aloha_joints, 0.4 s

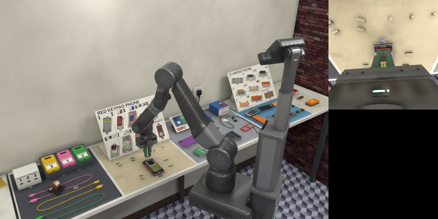R joints -3 45 97 0 38 31, 516 -43 882, 0 0 -100, -46 -89 0, 13. Torso joints 500. Base. Camera -327 1117 1931, 47 -75 -47, -86 -51 -3
[-0.050, 0.785, 1.688, -0.003, 0.669, 0.535, 0.12, 0.500, 0.000, 0.000, 0.000]

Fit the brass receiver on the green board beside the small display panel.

[-0.049, 0.830, 1.696, -0.006, 0.609, 0.528, 0.09, 0.500, 0.000, 0.000, 0.000]
